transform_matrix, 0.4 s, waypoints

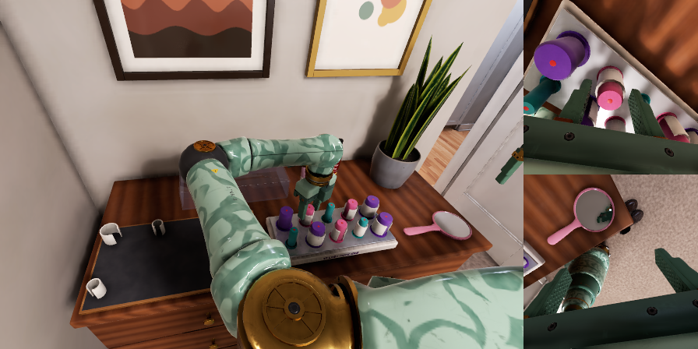R 495 -355 250, 0 0 -100, 0 -100 0, 110. L 465 159 87, 0 0 -100, 70 -71 0, 49. Base. Camera -56 275 638, 77 4 -64, 10 -99 6
right matrix: 1.000 0.000 -0.001 0.495 0.000 -1.000 0.000 -0.355 -0.001 0.000 -1.000 0.250; gripper: 0.110
left matrix: 0.713 0.701 -0.005 0.465 0.701 -0.713 0.002 0.159 -0.002 -0.005 -1.000 0.087; gripper: 0.049
base: 0.000 0.000 0.000

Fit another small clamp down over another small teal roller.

right matrix: 1.000 0.000 0.000 0.495 0.000 -1.000 0.000 -0.355 0.000 0.000 -1.000 0.250
left matrix: 0.713 0.701 -0.005 0.460 0.701 -0.713 0.002 0.182 -0.002 -0.005 -1.000 0.142
